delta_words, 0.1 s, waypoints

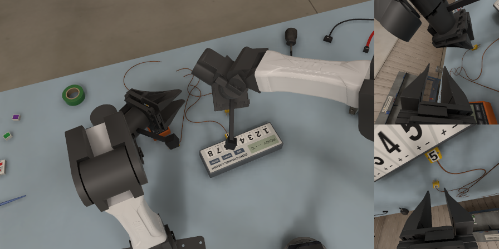R 45 784 495, -6 85 52, -99 0 -11, 34. L -76 688 466, 63 6 78, 13 98 -18, 32. Camera 1670, -7 87 49, 100 8 0

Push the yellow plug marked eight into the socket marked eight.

R left 1 down 13 away 1 cw 5 L right 1 tipnear 1
